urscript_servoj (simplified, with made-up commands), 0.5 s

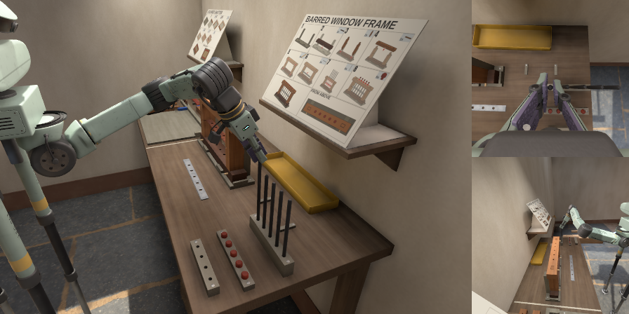R joints -16 108 72 94 -80 -101 -77, 754 -277 268, 50 0 -87, 1 -100 0, 9. Torso joints 607. Base. Camera 444 -871 622, 33 81 -48, 93 -38 0
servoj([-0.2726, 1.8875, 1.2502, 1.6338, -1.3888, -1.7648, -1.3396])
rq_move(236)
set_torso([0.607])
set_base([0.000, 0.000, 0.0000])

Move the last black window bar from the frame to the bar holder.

servoj([-0.2839, 1.8672, 1.2780, 1.6698, -1.3743, -1.7386, -1.3649])
rq_move(254)
